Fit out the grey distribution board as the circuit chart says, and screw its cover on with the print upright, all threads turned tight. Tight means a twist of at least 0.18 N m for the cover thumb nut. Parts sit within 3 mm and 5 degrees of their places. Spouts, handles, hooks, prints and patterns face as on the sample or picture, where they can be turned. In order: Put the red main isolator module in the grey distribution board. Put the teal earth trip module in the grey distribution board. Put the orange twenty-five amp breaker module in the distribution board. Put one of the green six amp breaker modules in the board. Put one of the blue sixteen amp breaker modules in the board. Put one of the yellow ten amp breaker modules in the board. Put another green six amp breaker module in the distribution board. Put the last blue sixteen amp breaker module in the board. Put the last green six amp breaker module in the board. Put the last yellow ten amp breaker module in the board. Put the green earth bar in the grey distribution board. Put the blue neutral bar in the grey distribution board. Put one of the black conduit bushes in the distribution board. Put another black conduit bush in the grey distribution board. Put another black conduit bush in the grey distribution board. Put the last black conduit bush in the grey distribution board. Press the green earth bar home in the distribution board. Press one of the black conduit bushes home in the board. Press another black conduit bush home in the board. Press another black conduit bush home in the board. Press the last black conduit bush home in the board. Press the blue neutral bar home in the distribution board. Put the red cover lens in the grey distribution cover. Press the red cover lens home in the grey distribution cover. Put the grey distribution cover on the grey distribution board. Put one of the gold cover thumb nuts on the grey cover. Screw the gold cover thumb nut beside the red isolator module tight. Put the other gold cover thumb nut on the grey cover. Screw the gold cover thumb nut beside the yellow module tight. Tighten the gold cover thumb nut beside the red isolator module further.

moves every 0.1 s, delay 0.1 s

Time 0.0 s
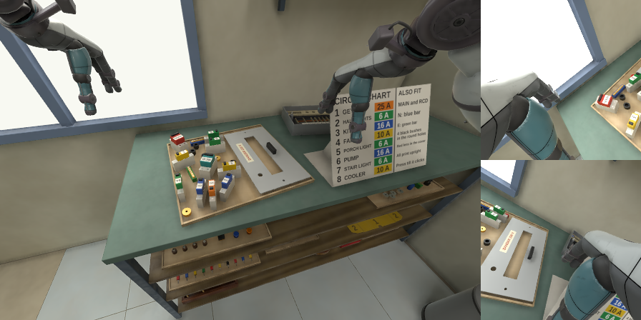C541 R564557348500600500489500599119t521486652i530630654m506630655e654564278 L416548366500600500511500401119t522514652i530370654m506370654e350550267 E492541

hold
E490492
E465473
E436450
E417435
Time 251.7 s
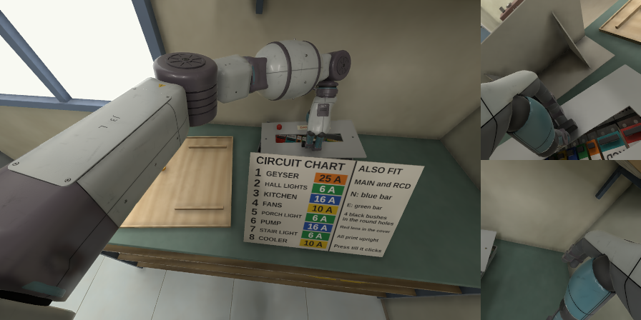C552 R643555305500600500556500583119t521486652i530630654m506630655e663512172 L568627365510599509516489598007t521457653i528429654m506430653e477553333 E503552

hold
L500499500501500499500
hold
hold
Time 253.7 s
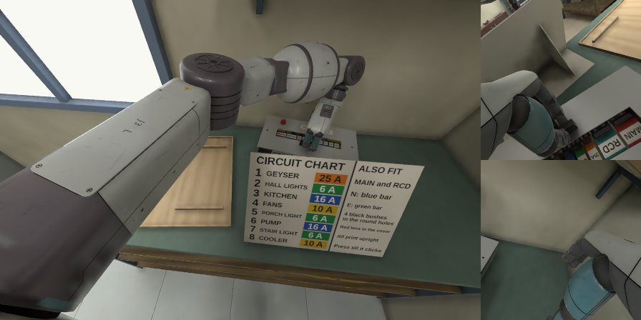C552 R643555305499600500556500583119t521486652i530630654m506630655e663512172 L567627366499599510536491593007t521457653i528429654m506430653e489552329 E503552

L500505499501500501500
L500503500t506461482i501523489m501509496
hold
hold
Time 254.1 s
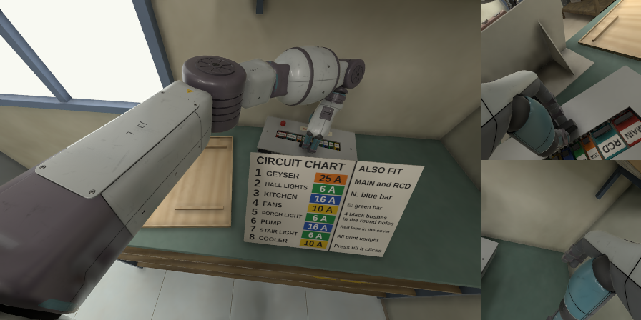C552 R643555305499600500556500583119t521486652i530630654m506630655e663512172 L567629366499599511536491593007t520457653i527429654m506430653e490553328 E503552

L500499500
hold
hold
L499501500501502500500
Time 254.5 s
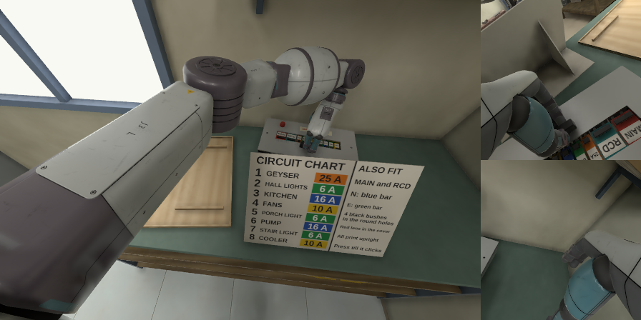C552 R643555305499600500556500583119t521486652i530630654m506630655e663512172 L567629366498599511536491593007t520457653i525429653m506430653e491553328 E503552

L498502500502504501500
L499503500
L500504500i504525489m500509496e501508499
L500504500e500510499
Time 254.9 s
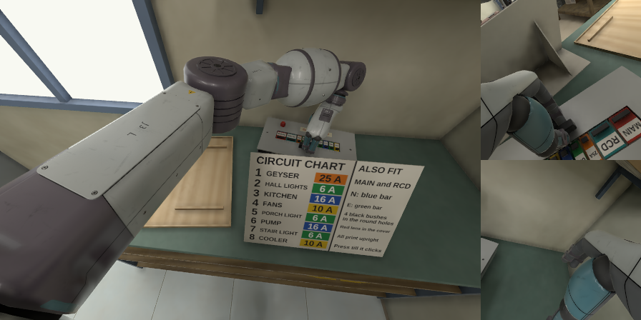C552 R643555305500600500556500583119t521486652i530630654m506630655e663512173 L567631366498599512540490591007t520457653i525429653m506430653e491553328 E503552

L500504501e500505500
hold
hold
L500498499
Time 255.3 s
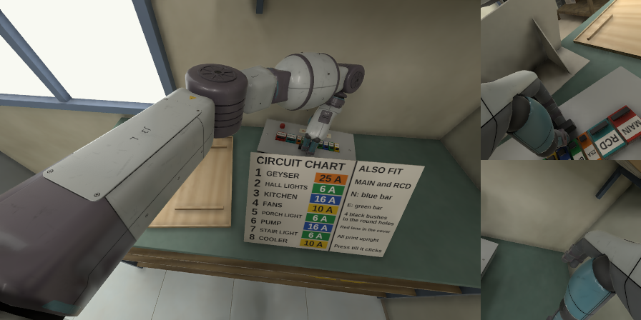C552 R643555305499600500556500583119t521486652i530630654m506630655e663512172 L567632366498599512540490591007t519457653i525429653m505430653e491556328 E503552

hold
L500499500500500500500
L500500501498500501500
L501501501497500502500
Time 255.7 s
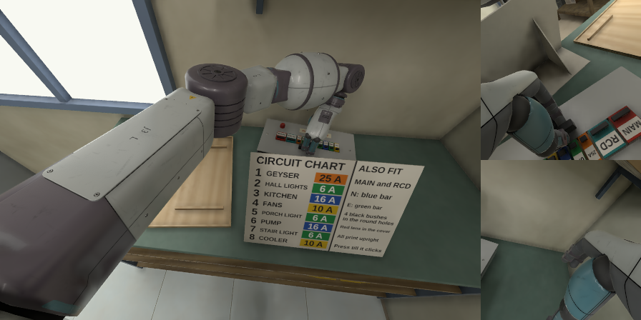C552 R643555305500600500556500583119t521486652i530630654m506630655e663512172 L567632366498599511540490591007t519457653i525429653m505430653e491556328 E503552

L501502500498500502500
L501501500498500501500
hold
hold
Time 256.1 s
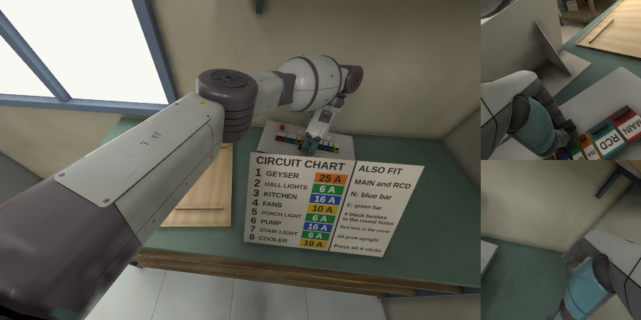C552 R643555305499600500556500583119t521486652i530630654m506630655e663512173 L567633366495600507540496592007t519457653i525429653m505430653e496557326 E503552

hold
L500500499t504479493i503514495m500504498
L499500497t501500500i500501500m500501500
Lt500501500i499500500m500499500
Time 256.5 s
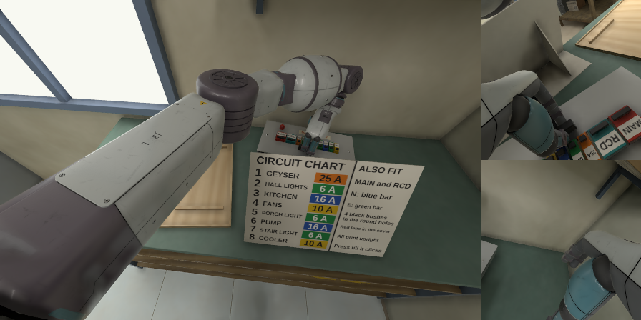C552 R643555305499600500556500583119t521486652i530630654m506630655e663512172 L567633366495600507540495592008t520458653i526429654m505430653e496557325 E503552

L499499498i499499500
L499496499t500499500i500499500m500498500
L500492499t500499499i500498500m500498500
L500487500t500501499i499497500m500497500
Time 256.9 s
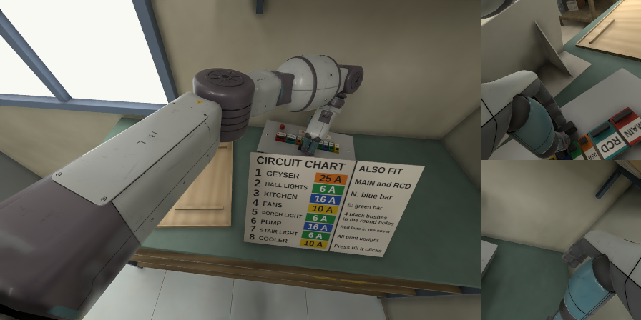C552 R643555305499600500556500583119t521486652i530630654m506630655e663512172 L567633366495600507540495592013t519462654i525428654m505428653e494557326 E503552

L500485499i499498500m500497500
L500487500t501501500i502498500m500497500
L500490500m501498501
L500495500i503498501m501498501
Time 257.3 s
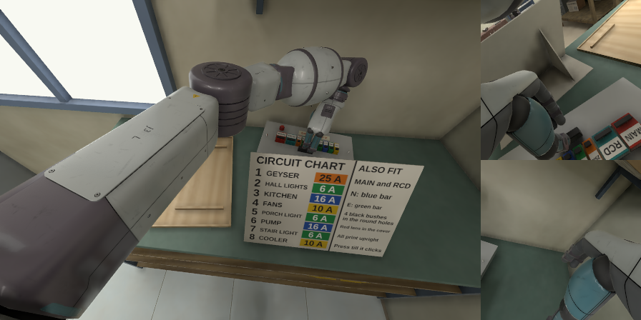C552 R643555305500600500556500583119t521486652i530630654m506630655e664512173 L567627366495600507540495592017t520462653i526425654m505425653e494555327 E503552

Lt501499501i503498501
L500500500
Li502500500
Li501500500
Lt500506501i500492502m500504497
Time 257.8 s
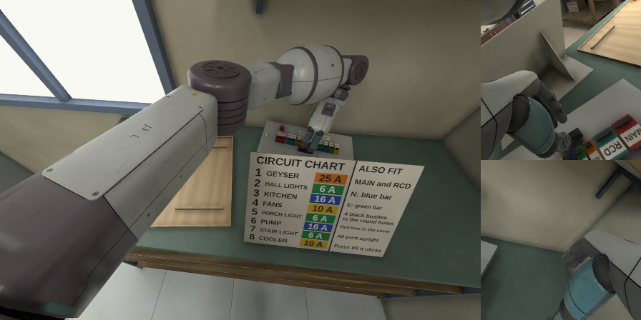C552 R643555305499600500556500583119t521486652i530630654m506630655e663512173 L567626366495600507540495592017t521461654i529423655m506423654e493554327 E503552

Lt500521503i497475504m501517483
Lt500538501i494459500m502524460
Lt501540498i493460496m502513452
Lt501531495i495474494m501503463
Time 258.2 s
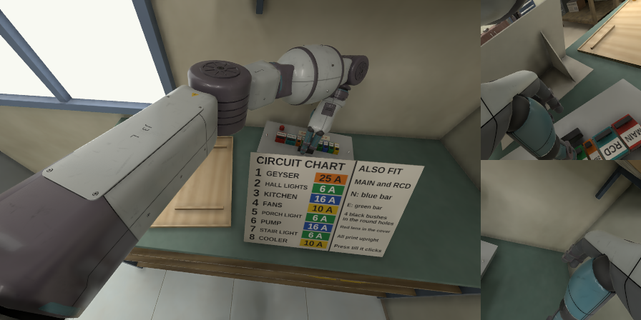C552 R643555305499600500556500583119t521486652i530630654m506630655e663512172 L567626366495600507540495592052t521490656i525389657m507446622e493554327 E503552

Lm501500481
Lm500501492
Li500499500
Lt500501500
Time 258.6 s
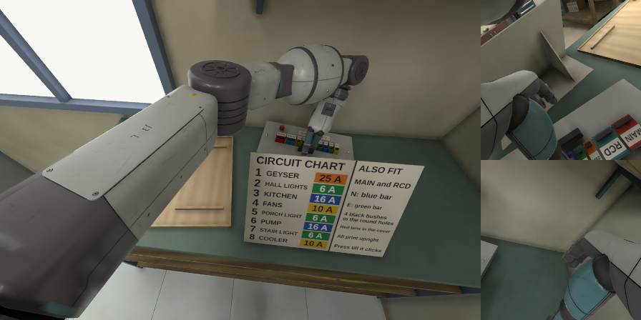C552 R643555305499600500556500583119t521486652i530630654m506630655e663512172 L567626366495600507540495592084t522513652i522371652m508446594e493554327 E503552

hold
hold
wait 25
L499499500t500491502i500510502
L496498499t500488502i500513502
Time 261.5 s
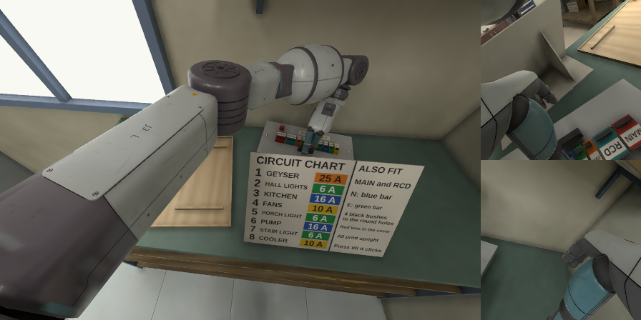C552 R643555305499600500556500583119t521486652i530630654m506630655e663512172 L567626366495600507540495592084t521513652i522371653m508446593e493554327 E503552

L485498497t500486501i500514501e479495509
L471499496t500488500i500511500e462495514
L453499494t500490500i500510500e442498517
L440499492t500491500i500510500e430491517
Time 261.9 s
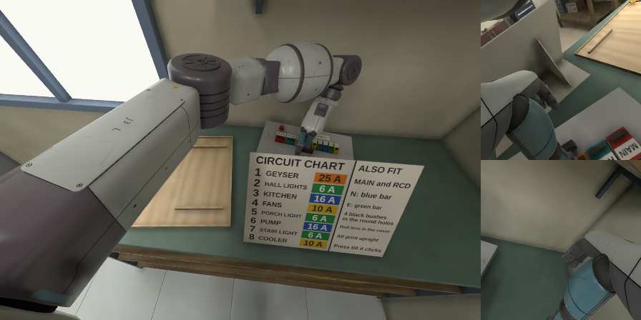C552 R643555305499600500556500583119t521486652i530630654m506630655e663512172 L558625364495600508540495592058t522496653i522389655m508446593e484552331 E503552

L432499490499498500500t500490500i500510500e424484513
L430500488498496500500t500490500i500510500e423488507
L429500488498494500500t500490500i500505500e423494501
L429500488498493500500t500493500i500505500e425497496
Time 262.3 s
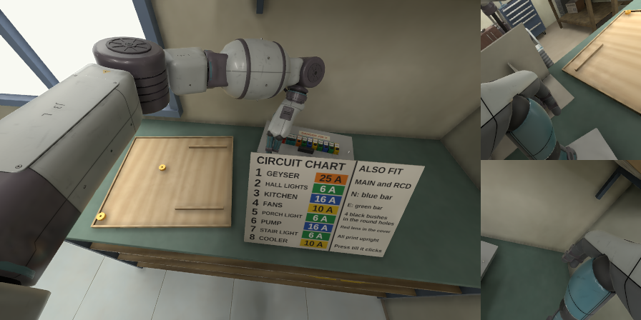C552 R643555305499600500556500583119t521486652i530630654m506630655e663512172 L529625360495600508537494593039t522484654i522402655m508446593e452547337 E503552

L429499488498492500500t500499500i500504500m500500499e426497491
L428500488498491500500i500501500m500499500e428498486
L428500489499490500500t500499500i500501500e429498481
L429499489499489500500t500495499i500506499m500500499e430498476
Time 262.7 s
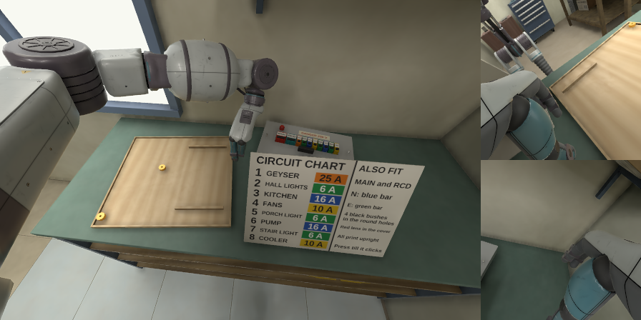C552 R643555305499600500556500583119t521486652i530630654m506630655e663512172 L498625355495600507525495597035t521481654i522405655m508446593e420546334 E503552

L429500488498487500500t500499500i500501500m501500500e433499472
L429500488498486500500t500499500e435498467
L429500489498485499500m500500501e436498462
L430500489499485499500e440498459
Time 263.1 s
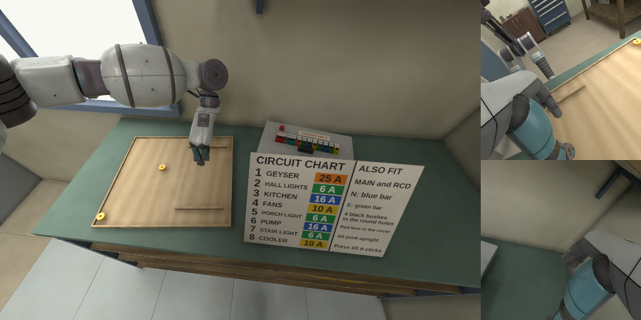C552 R643555305499600500556500583119t521486652i530630654m506630655e663512172 L468625351494600504506496600032t521479653i522407655m509446593e389545322 E503552

L430500489499483500500e444498456
L430500490499481500500e448498453
L431500491498480499500e452498451
L431500491499478499500e456498449
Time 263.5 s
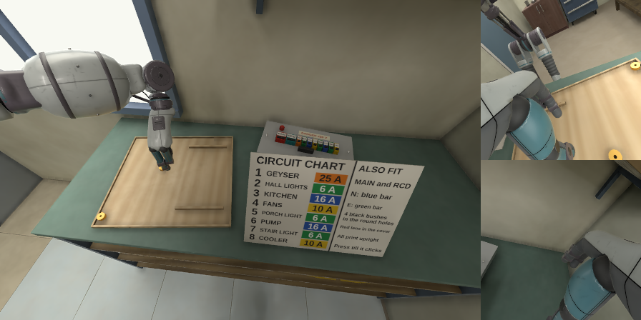C552 R643555305499600500556500583119t521486652i530630654m506630655e663512172 L437625347495600502479497598032t521478653i522406655m509446593e364544304 E503552

L432500492499475499500e460499447
L434500494499472499500e465504447
L441500497500467498500e470503449
L454502502500463498500e476500455
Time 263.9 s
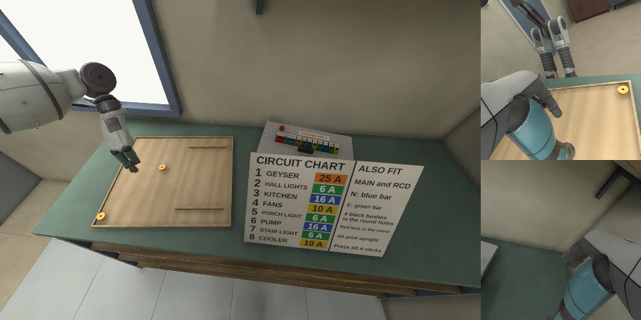C552 R643555305499600500556500583119t521486652i530630654m506630655e663512172 L408625344497600499442499582032t521478653i522406655m509446593e346544281 E503552

L484505513501462498500e487500473
L515513522501465498500e497504493
L541523527501473499500e506508512
L553531526501482499500e513513525
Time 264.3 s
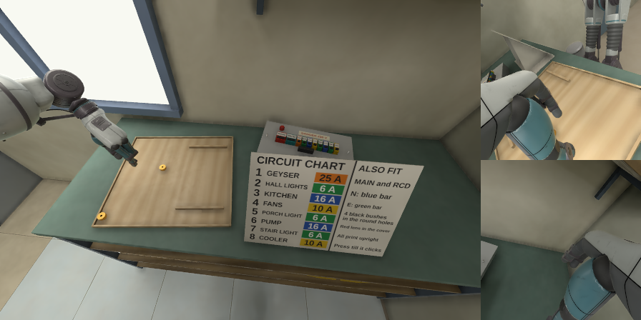C552 R644555305500600500556500583119t521486652i530630654m506630655e664512173 L405629351501600498408501540032t521478653i522406655m509446593e339545270 E503552

L549531521502490499500e515513527
L537527514502495499500e513510522
L522519506
L510511502
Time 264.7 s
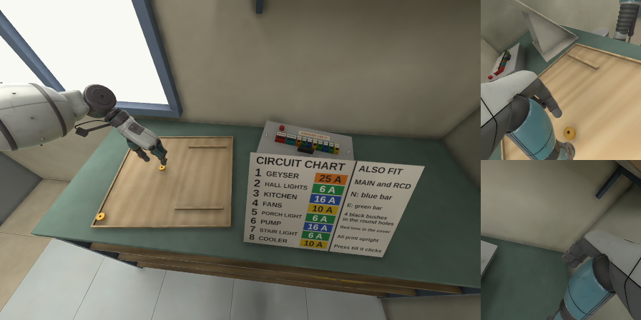C552 R643555305500600500556501583119t521486652i530630654m506630655e663512172 L423641358501600498404502526032t521478653i522406655m509446593e345550279 E503552

hold
hold
hold
L501501500500500500500
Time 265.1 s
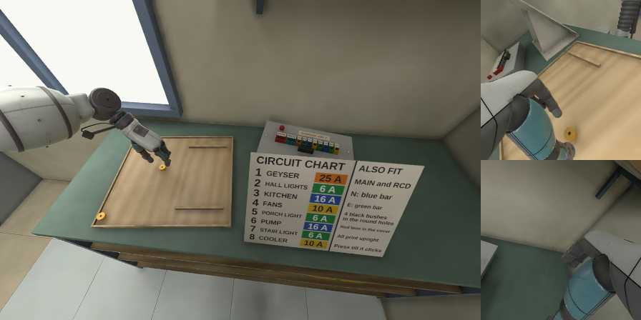C552 R643555305500600500556500583119t521486652i530630654m506630655e663512173 L424643359502600500404502527032t521478653i522406655m509446593e346551281 E503552

Lt500498500i500502500
L500506499t500494500i500505500
L500511499t500491500i501509500
L501516499t500489500i501510500
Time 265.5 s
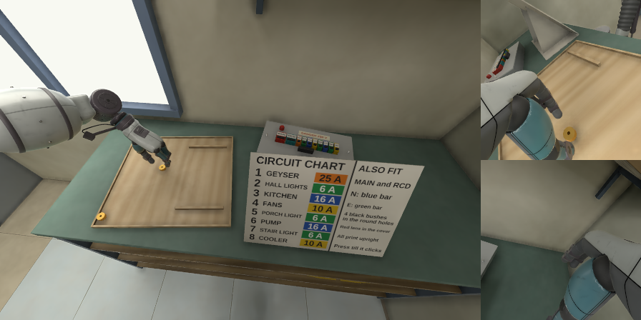C552 R643555305499600500556500583119t521486652i530630654m506630655e663512173 L424645358502600499404502526026t522475653i522410655m509446593e346551281 E503552

L501516500t500489500i501511500
L501513500t500490500i500505500
L500508500t500497500i501505500
Lt500501500i500502500
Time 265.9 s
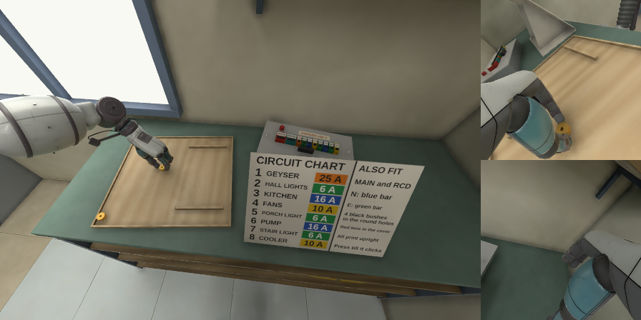C552 R643555305500600500556500583119t521486652i530630654m506630655e663512172 L425651358502600499404502526009t522462654i523420655m509446593e347554282 E503552

L500501500t500495498i501508498m500500498
Lt501488496i502513496m500501496
Lt501484495i502515495
Lt502485496m500500496
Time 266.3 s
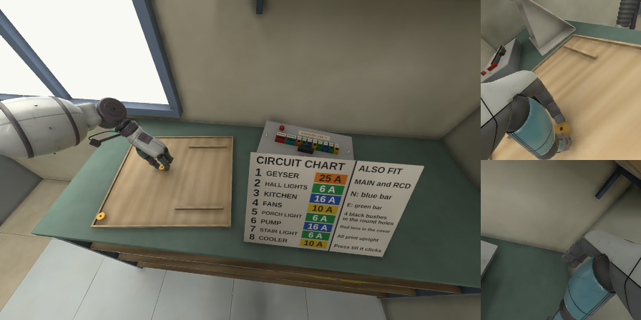C552 R643555305499600500556500583119t521486652i530630654m506630655e663512173 L424651358502600500404502526007t521462653i524423654m509446590e347555282 E503552

Lt502484496m500500496
Lm500500496
Lm500500496
hold
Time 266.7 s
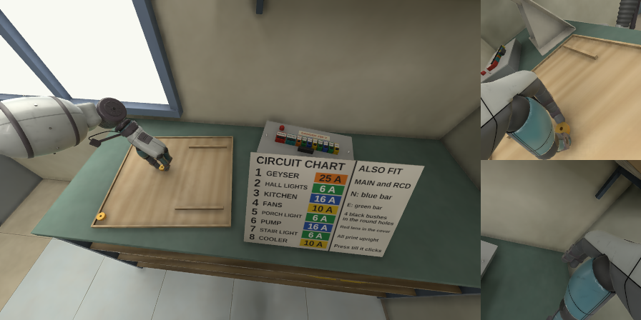C552 R643555305499600500556500583119t521486652i530630654m506630655e663512173 L424651358501600500404502527007t521462653i524423654m509446585e347555282 E503552

Lm500500496
hold
Lm500499497
hold
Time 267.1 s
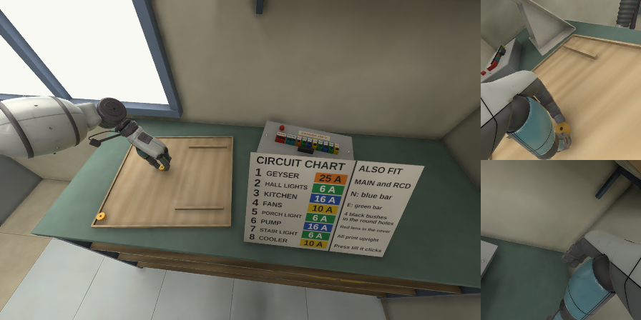C552 R643555305500600500556500583119t521486652i530630654m506630655e663512173 L424651358501600500404502527007t521462653i524423654m509446580e347554282 E503552

L500499500
L501494500500499500500m500499499
L503486501500498500500
L511473504500493500500e497487498
L521461507500487500500e496483497
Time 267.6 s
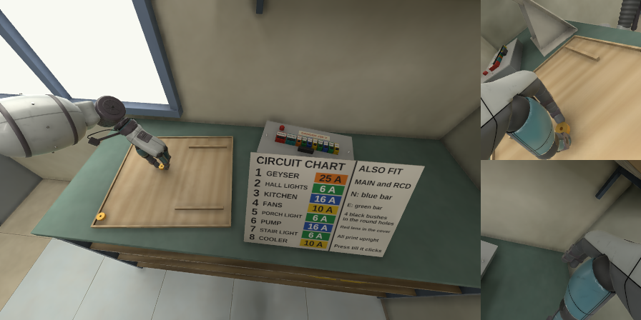C552 R643555305499600500556500583119t521486652i530630654m506630655e663512172 L425648358501600500403502525007t521462653i524423654m509444579e347554281 E503552

L535455511500479500500e497483498
L545457513500473500500e500484502
L548469514500471499500e504486508
L546482514501472499500e506488511
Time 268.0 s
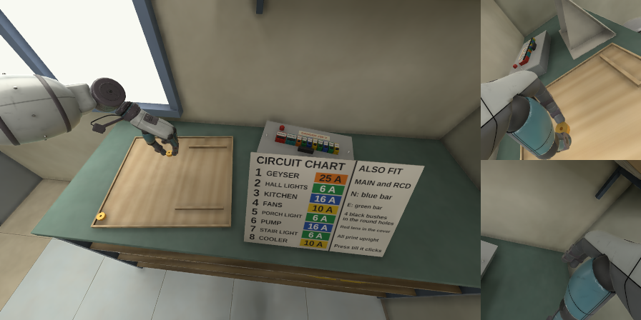C552 R643555305500600500556500583119t521486652i530630654m506630655e663512173 L439631363501600499400501496007t521462653i524423654m509444579e346546282 E503552

L542492513501473499500e509490515
L539495513501476499500
L536499511501478500500
L537500511501478500500e515503520
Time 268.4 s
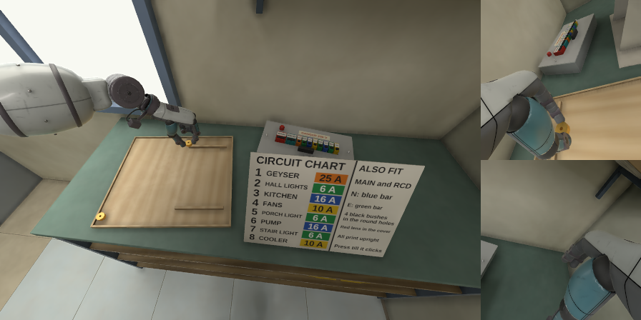C552 R643555305500600500556501583119t521486652i530630654m506630655e663512172 L457625368501600499409501458007t521462653i524423654m509444579e350541288 E503552

L538500511501477499500e517514521
L538501512501476500500e519517523
L539502512501476500500
L544500515502473500500
